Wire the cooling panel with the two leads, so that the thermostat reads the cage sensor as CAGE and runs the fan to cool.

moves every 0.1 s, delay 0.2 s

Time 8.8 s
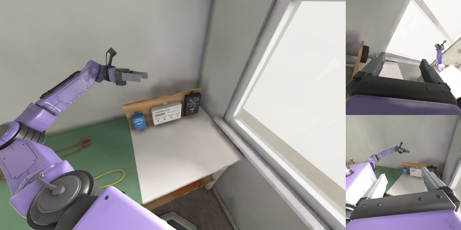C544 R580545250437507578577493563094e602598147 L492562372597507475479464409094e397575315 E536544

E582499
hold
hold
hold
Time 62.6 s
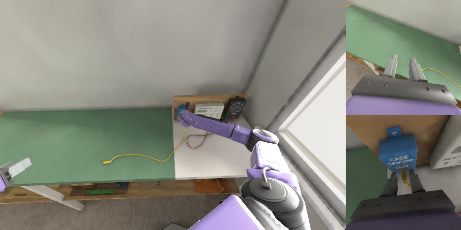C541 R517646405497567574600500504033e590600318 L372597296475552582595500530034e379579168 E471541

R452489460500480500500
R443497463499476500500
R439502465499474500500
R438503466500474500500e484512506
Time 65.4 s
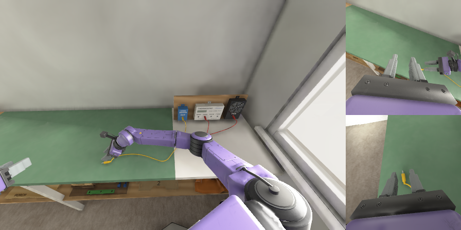C541 R405652331427567488484500599033e528610322 L372597296475552582595500530034e379579168 E471541

hold
hold
hold
hold
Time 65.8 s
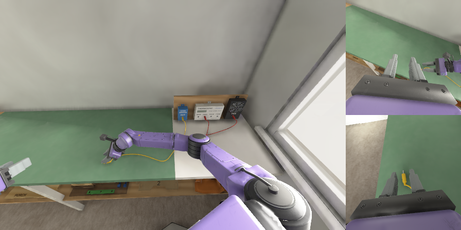C541 R405654331427567488483500599033e527610322 L372597296475552582595500530034e379579168 E471541

R499506499499499501491
R498512497499499501487
R498518497
R498519497
R499518498
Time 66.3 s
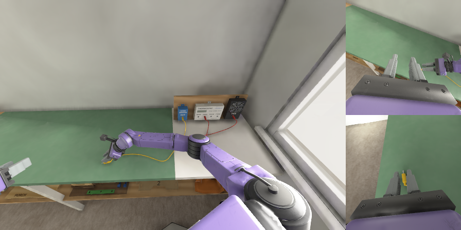C541 R404657330426566487483500598020e526612321 L371597296475552582595500530034e378579168 E471541

R500515499
R500510499
hold
hold
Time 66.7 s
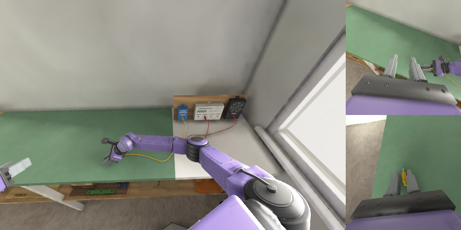C541 R404662330426566487483500598020e526614319 L372597296475552582595500530034e379579168 E471541

hold
R500500500500500500479
hold
hold
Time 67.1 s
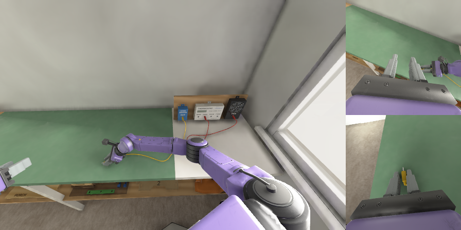C541 R404663330426566487483500598020e525614319 L372597296475552582595500530034e379579168 E471541

hold
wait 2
R501489501
R504478502e506494506
R515465506500504500500e520490513
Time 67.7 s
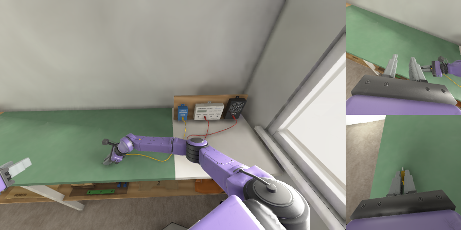C541 R404662330426566487483501598011e525614319 L372597296475552582595500530034e379579168 E471541

R529462511500508500500e535490517
R547468519500513500500e553492519
R560480524500517500500e564496516
R569490527500519500500e571498510
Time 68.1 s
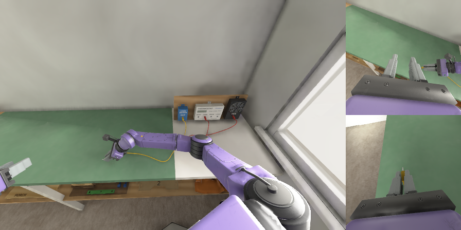C541 R413651334426566493491500600011e534611324 L372597296475552582595500530034e379579168 E471541

R573496528500520500500e572499504
R575498528500520500500e572497498
R575499528500521500500e570495494
R576499529499521500500e567492490
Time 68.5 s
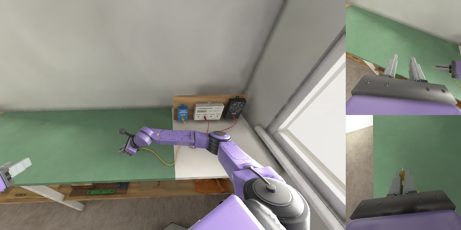C541 R431650341425566507509500600011e556611326 L372597296475552582595500530034e379579168 E471541

R576499529499521500500e565490486
R576498529500521499500e563487483
R576499529500521499500
R576499529500521499500
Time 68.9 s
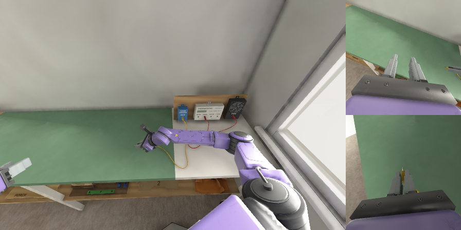C541 R454649350429566522531501595011e576608323 L371597296475552582595500530034e378579168 E471541

R577499529500521500500
R577499529500521500500
R577499529500521500500
R577499528500521499500
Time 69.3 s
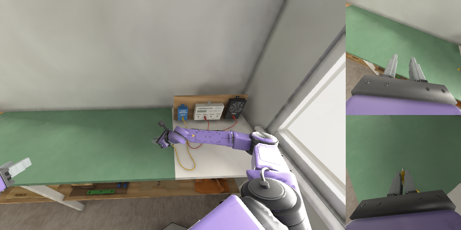C541 R477648359435566538551500586011e593601316 L372597296475552582595500530034e378579168 E471541

R577499528500521499500
R577498528500521499500
R577498528500521500500
R577498528500521500500
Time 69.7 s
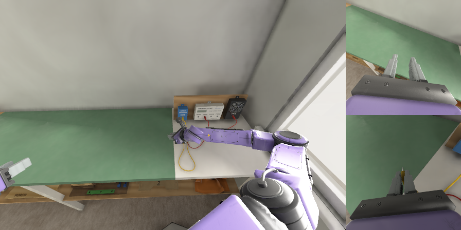C541 R501648367446567551568500573011e605590308 L371597296475552582595500530034e378579168 E471541

R578498527500521500500
R578499527500521500500e516465476
R578498527500521499500e512467478
R578498527500521499500e510470480
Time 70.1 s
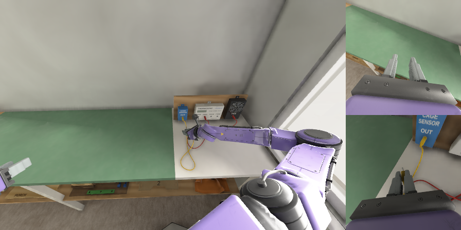C541 R524648375458567561583501556011e612579300 L371597296475552582595500530034e378579168 E471541

R578498527500521499500e507475483
R578497527500521500500e505479485
R579498526500521500500e505481485
R579498526500521500500e504485487
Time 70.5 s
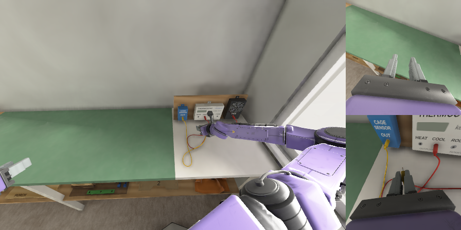C541 R548647384473567569593500537011e615570294 L371597296475552582595500530034e379579168 E471541

R577499526500521500500e502491492
R571499529500520499500e501497497
R562501531500517499500e499505504
R545503532500513499500e498510508
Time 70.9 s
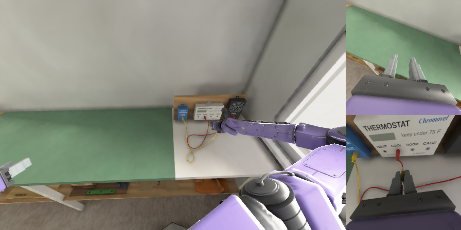C541 R571647392488567573599501516011e616566291 L371597296475552582595500530034e378579168 E471541

R528504530e496515513
R513503522e496511511
hold
hold
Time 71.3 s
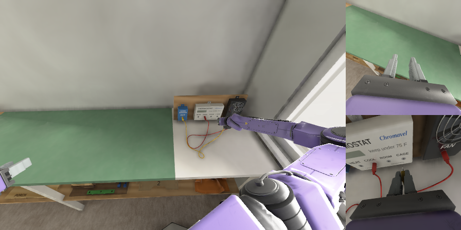C541 R583648401497567574600500505011e615570294 L371597296475552582595500530034e378579168 E471541

hold
hold
hold
hold
